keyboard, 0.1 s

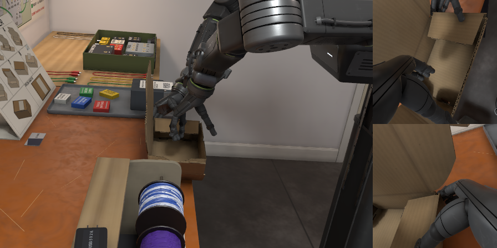R -19 513 1090, 11 54 -84, -96 28 5, 81, tips 14 -19 99, 18 82 106, 4 89 105, -10 90 102, -24 88 86. L 63 455 929, 33 93 -18, 81 -38 -45, 81, tips 12 11 103, 18 -88 105, 3 -90 105, -11 -91 102, -24 -87 86. Base. Camera 563, 4 42 91, 100 -9 0

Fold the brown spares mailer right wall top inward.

R> x4 thumb 2 0 0 L> r1 s4 i1 j1 thumb 0 -2 1 index 0 4 1 middle -1 4 0 ring 0 4 0 little 0 3 2
